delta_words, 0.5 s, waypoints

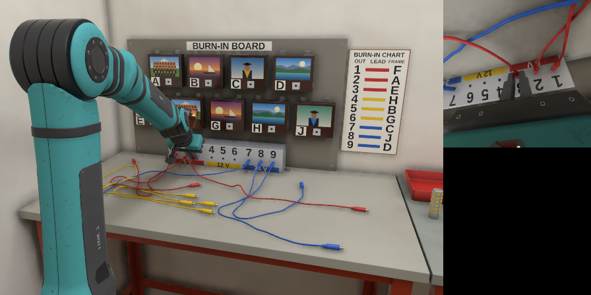R -101 425 1241, 21 70 68, -95 0 30, 11. Camera 1277, 0 30 95, 100 1 0

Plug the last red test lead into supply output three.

R right 4 down 8 away 14 close 11
